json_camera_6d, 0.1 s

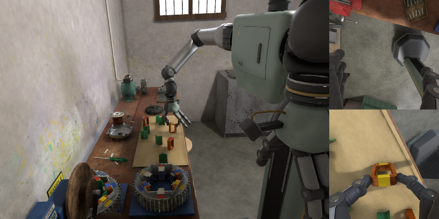R 48 87 1313, 7 92 37, 89 11 -44, 40, tips 0 -30 145, 23 103 129, 0 28 146, -23 100 132. L 197 121 339, 4 92 38, -16 -37 92, 126, tips 0 76 145, 23 -74 147, 0 -74 147, -23 -74 147. Base. Camera 649, -4 -92 -38
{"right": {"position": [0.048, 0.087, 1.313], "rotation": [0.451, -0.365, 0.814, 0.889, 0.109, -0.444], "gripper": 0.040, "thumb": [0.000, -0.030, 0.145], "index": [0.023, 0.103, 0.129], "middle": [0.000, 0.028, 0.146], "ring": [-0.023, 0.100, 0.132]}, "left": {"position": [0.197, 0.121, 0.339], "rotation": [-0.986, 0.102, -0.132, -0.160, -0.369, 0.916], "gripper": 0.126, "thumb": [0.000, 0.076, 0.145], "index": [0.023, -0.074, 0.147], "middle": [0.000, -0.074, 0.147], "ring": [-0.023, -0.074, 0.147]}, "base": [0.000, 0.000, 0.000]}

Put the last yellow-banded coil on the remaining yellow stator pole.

{"right": {"position": [0.047, 0.075, 1.307], "rotation": [0.452, -0.364, 0.814, 0.889, 0.109, -0.445], "gripper": 0.025, "thumb": [0.000, -0.014, 0.140], "index": [0.023, 0.103, 0.129], "middle": [0.000, 0.003, 0.138], "ring": [-0.023, 0.100, 0.132]}, "left": {"position": [0.197, 0.121, 0.339], "rotation": [-0.986, 0.101, -0.132, -0.161, -0.369, 0.916], "gripper": 0.126, "thumb": [0.000, 0.076, 0.145], "index": [0.023, -0.074, 0.147], "middle": [0.000, -0.074, 0.147], "ring": [-0.023, -0.074, 0.147]}, "base": [0.000, 0.000, 0.000]}
